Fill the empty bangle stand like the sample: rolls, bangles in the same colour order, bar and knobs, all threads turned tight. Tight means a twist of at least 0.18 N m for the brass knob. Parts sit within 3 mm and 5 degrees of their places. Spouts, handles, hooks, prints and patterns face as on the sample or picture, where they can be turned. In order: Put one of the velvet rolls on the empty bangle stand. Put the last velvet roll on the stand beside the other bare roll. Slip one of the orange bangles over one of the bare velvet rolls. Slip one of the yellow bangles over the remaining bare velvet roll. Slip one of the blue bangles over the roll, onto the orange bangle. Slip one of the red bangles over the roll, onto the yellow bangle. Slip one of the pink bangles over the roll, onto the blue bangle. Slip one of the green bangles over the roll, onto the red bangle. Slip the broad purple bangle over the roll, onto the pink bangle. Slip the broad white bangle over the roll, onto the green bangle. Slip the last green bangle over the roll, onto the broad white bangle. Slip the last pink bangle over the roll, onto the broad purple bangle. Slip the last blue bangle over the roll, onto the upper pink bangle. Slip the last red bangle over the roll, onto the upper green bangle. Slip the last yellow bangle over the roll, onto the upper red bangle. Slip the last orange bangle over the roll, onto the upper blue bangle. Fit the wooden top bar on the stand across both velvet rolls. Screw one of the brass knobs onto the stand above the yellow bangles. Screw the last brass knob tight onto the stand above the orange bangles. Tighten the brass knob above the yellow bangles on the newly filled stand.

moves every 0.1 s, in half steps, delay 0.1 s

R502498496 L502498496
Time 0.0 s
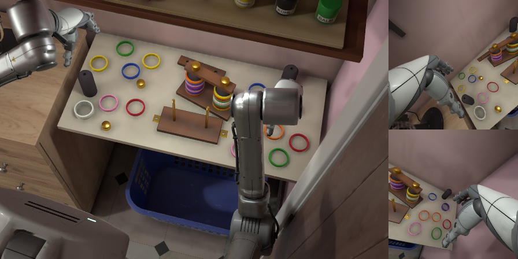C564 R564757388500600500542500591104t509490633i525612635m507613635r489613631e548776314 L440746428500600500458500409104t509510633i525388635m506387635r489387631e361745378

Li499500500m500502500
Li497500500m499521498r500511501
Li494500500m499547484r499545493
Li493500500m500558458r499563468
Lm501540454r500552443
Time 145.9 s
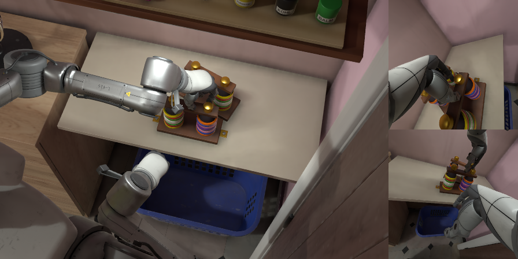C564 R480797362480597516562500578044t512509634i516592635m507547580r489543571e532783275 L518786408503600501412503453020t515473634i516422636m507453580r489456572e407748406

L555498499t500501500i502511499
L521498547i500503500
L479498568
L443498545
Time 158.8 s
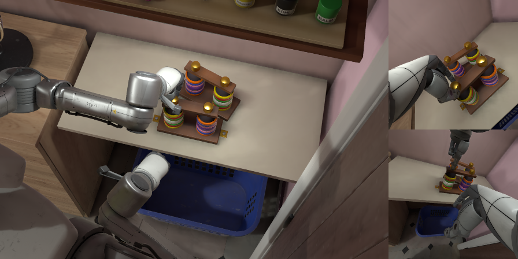C564 R481797361480597516562500578044t512509634i516592635m507547580r489543571e532783275 L499786413501600502453502412009t516468634i516432635m507453576r489456568e401758401

L498496499501550498500t505457478m500500497r500500497
L498496499499546497500t505457479m500500497r500499497
L500496500498538499500t505458479m500500497r500499497
L500496500500528500500t505458479i509544475m500500497r500499497
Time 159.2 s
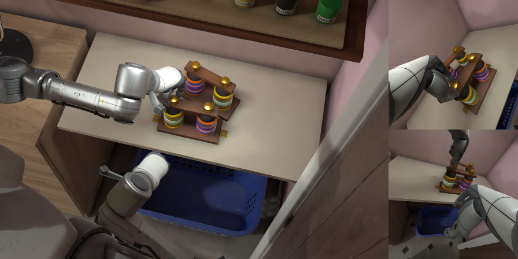C564 R481797361480597516562500578044t512509634i516592635m507547580r489543571e532783274 L498786413502600502427502431008t516466634i516431635m507453572r489456564e393754406

L500496500500518500500t505458479m500500497
Lt505458479m500499497r500499498
Lt505458479
Lt504458479r499498499
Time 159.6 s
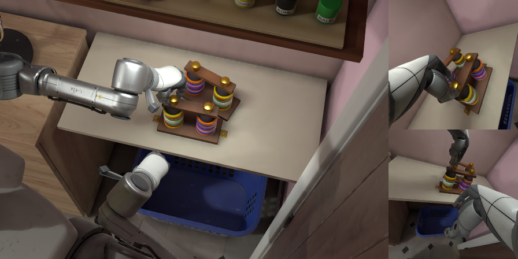C564 R481797361480597516562500578044t512509634i516592635m507547580r489543571e532783275 L498786413501600501422502438009t516467634i516431635m507452568r489455561e391752408

Lt503467486i507535484r500499500
L500496500500498500500t501488497i502513497r500501500
L500496500500490500500t500501500i500499500
L500498500500486500500
L500498500500482500500i500499500
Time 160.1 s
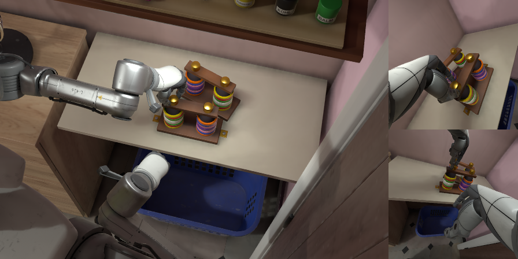C564 R481797361480597516562500578044t512509634i516592635m507547580r489543571e532783275 L498786413502600501424502435011t515468634i516430635m507452568r489455561e392753407

L498498499500468500500t500499500i500499500e524508488
L498498499500456500500t500501499i500497500
L498498499500458500500t499505499i500495500m500501503r500501503
L499498497502468501500m500501507r500501506
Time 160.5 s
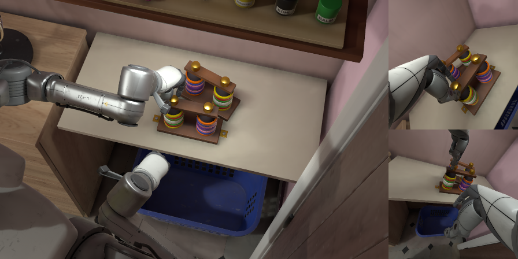C564 R481797361480597516562500578044t512509634i516592635m507547580r489543571e532782274 L499786413501600501441502419015t515471634i516428635m507452568r489455560e396755404

L497498496502484501500t499503500i500499500m500502508r500501508
Lt500500501m500500507r500501506
Lm500500505r500500504
L498498499500500500500r500500503
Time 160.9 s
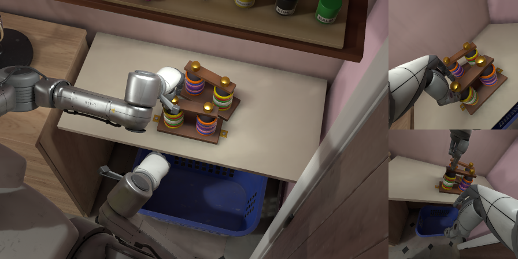C564 R481797361480597516562500578044t512509634i516592635m507547580r489543571e532782274 L499786413501600502453502412020t514475634i516425635m507454576r489457568e400757401

Lm499499502
hold
L497498496500498500500t500498500i500502500
L496498498500492500500t501495500i500505500m500500501
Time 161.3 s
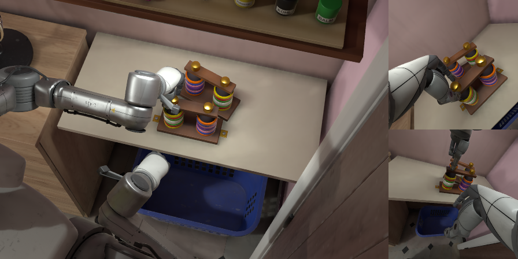C564 R481797361480597516562500578044t512509634i516592635m507547580r489543571e532782274 L499786413501600502453502412019t514474634i516425635m507453580r489457571e400757401

L498498499500486500500t501495500
Lt501495500i500505500
L498498499t500501500i500505500
Lt501492498i501508498
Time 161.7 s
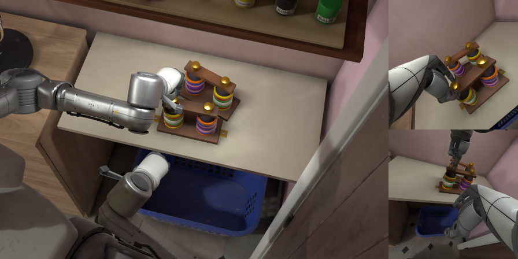C564 R481797361480597516562500578044t512509634i516592635m507547580r489543571e532782274 L499786413501600502459502409013t515470634i516429636m507453580r489457571e402758400

Lt503474491i504525490m500500497r500500497
Lt504466487i506531486
Lt503474491i504523491m500500496r500500497
L496496498500506500500t502474491i504523491m500500497r500500497
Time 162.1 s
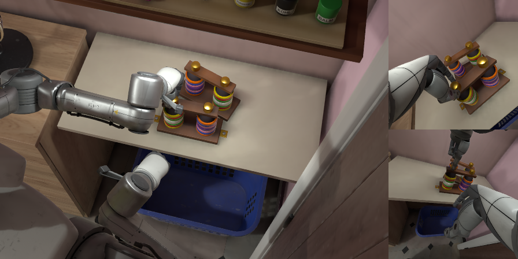C564 R481797361480597516562500578044t512509634i516592635m507547580r489543571e532782274 L499786413501600502459502409010t515469634i516432635m507453578r489457569e402758400

L498496499500516500500t503470488i505527488m500500497r500500497
L498496499501534498500t504466486i506532486m500500497r500500497e470484523
L498496499501548498500t504462483i506535483m500500497r500499497
L498496499500550500500t505459480i507539479m500500497r500499497
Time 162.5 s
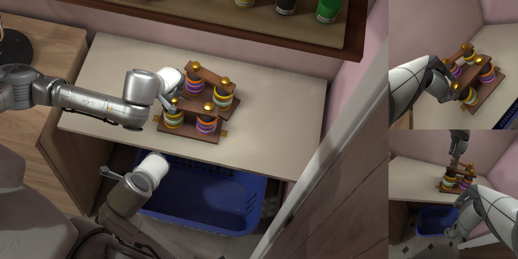C564 R481797361480597516562500579044t512509634i516592635m507547580r489543571e532782274 L499786413501600502444502417009t516468634i516432635m507453574r489456565e399757403

L497496501498546499500t505458478i508541477m500500497r500499497
L497496501498538499500t505459479i509541477m500500497
L499496502500530500500t505459479m500500497r500499498
L500496500500518500500t505460480i509543476m500499498
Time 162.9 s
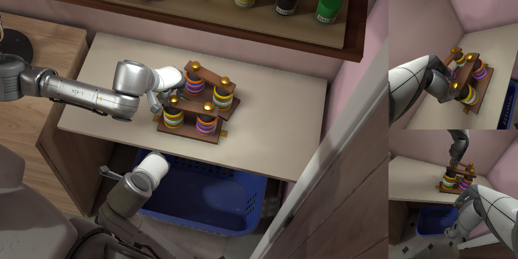C564 R481797361480597516562500578044t512509634i516592635m507547580r489543571e532783274 L498786413501600502423502436008t516466633i516431635m507453570r489455562e391753407

Lt505460480m500499498r500498499
Lt504460480m500499499
Lt504460480
Lt503469487i507534485
Lt501489497i502512497
Lt500501500i500499500
L499496502
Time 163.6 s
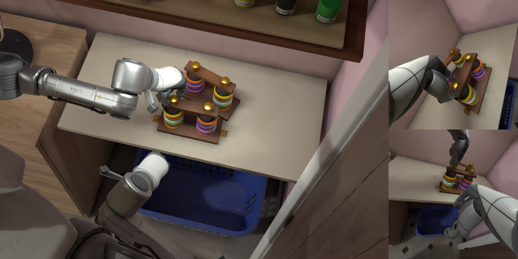C564 R481797361480597516562500578044t512509634i516592635m507547580r489543571e532782275 L498786413502600502421502439010t516467633i516430635m507452568r489453560e390752408

Li500499500
Lt500499500i500499500
Lt500501499i500497500
Lt499506499i500494500m500501503r500502503
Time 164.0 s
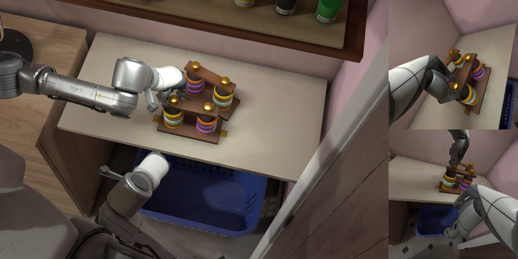C564 R481797361480597516562500578044t512509634i516592635m507547580r489543571e532782274 L499786413501600501420502440014t515470634i516428635m507452568r489453560e390752408

Lt498511500i500491500m500501506r500503507
Lm500500506r500503507
Lt499505501i500497500m500500507r500501506
Lm500500506r500500504
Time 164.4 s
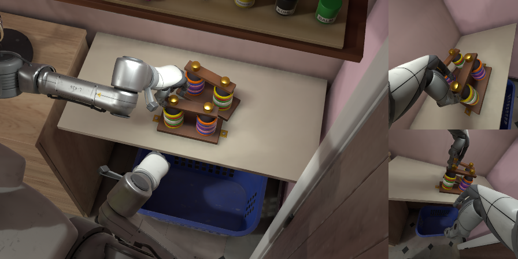C564 R481797361480597516562500578044t512509634i516592635m507547580r489543571e532783274 L499786413501600501420502441028t514480634i516419635m507452574r489456567e390752408

Lt500499500m500501505r500500503
hold
L498494499
L499478497
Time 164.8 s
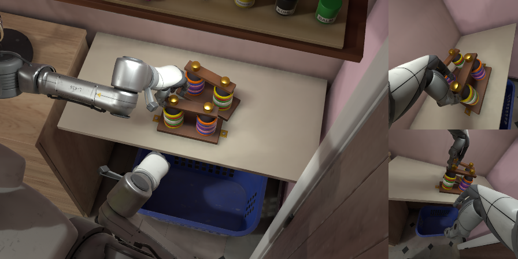C564 R481797361480597516562500578044t512509634i516592635m507547580r489543571e532783274 L498786413501600501420502441027t514480634i516419635m507453580r489457571e390752408

L496460495499500497500e502478514
L485450490494498495500e488482514
L473452482488494489500
L462468474481492484500
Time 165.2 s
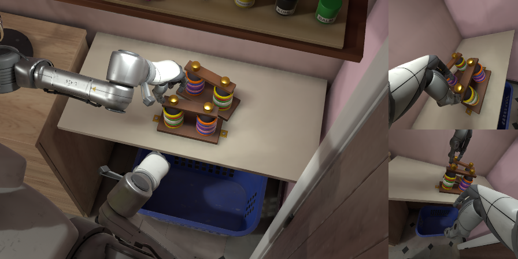C564 R481797361480597516562500578044t512509634i516592635m507547580r489543571e532783274 L497778412504600498420503440027t514480634i516419635m507453580r489457571e389749410

L454484467476490481500
L450492466474488480500
L451494464473488477500
L451496464473490477500
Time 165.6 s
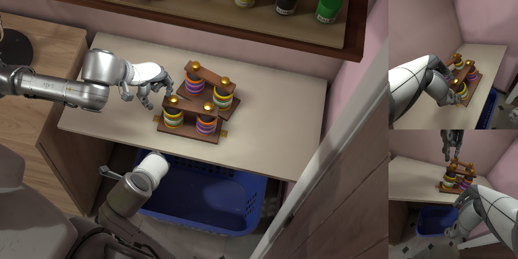C564 R481797361480597516562500579044t512509634i516592635m507547580r489543571e532783274 L488774405520596483426503433027t514480634i516419635m507453580r489457571e378755407

L452496462475490478500
L453494465476490481500
L458496467476490481500
L468498475480492486500e451520468
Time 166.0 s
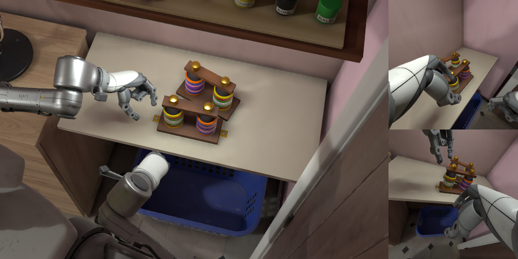C564 R481797361480597516562500579044t512509634i516592635m507547580r489543571e532783274 L479773396536587468432502427027t514480634i516419635m507453580r489457571e363764398

L478498482488496489500
L489498490494498495500
L496500495
hold
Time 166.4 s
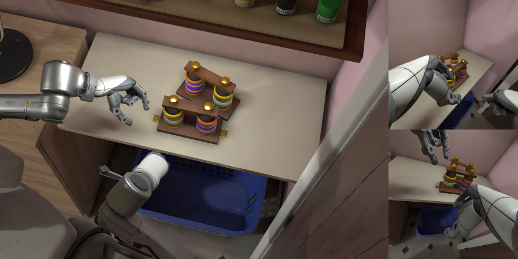C564 R481797361480597516562500578044t512509634i516592635m507547580r489543571e532782274 L475772393544582462434500425027t514480634i516419635m507453580r489457571e355768393

hold
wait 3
L502500496
hold
hold
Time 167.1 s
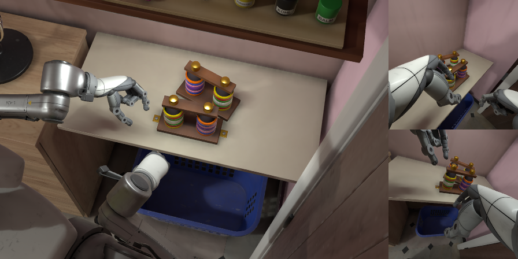C564 R481797361480597516562500578044t512509634i516592635m507547580r489543571e532782275 L475773393543582462434500425027t514480634i516419635m507453580r489457571e355768392

hold
hold
hold
hold
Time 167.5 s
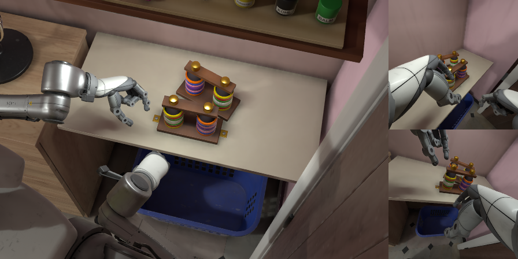C564 R481797361480597516562500578044t512509634i516592635m507547580r489543571e532782275 L476773393543582462434500425027t514480634i516419635m507453580r489457571e355768392

hold
hold
hold
hold
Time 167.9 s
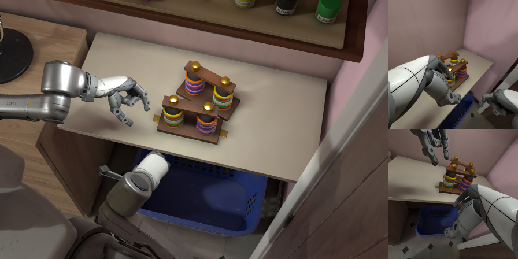C564 R481797361480597516562500578044t512509634i516592635m507547580r489543571e532782275 L476773393543582462434500425027t514480634i516419635m507453580r489457571e355768392

done
